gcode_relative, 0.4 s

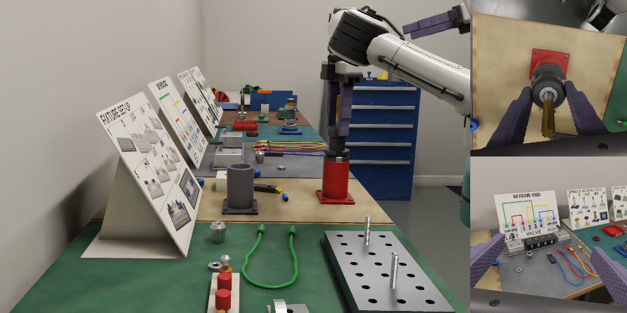R 320 -356 423, 96 0 -29, -3 -100 -8, 128. L 430 -4 180, 1 0 -100, -67 74 0, 49. Base. Camera 129 1167 380, 43 -87 -22, -89 -45 1

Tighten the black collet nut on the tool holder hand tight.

T2 G91 G1 X-0.4 Y-0.6 Z-0.1 A-0.3 B-0.2 C-46.8 S38.7
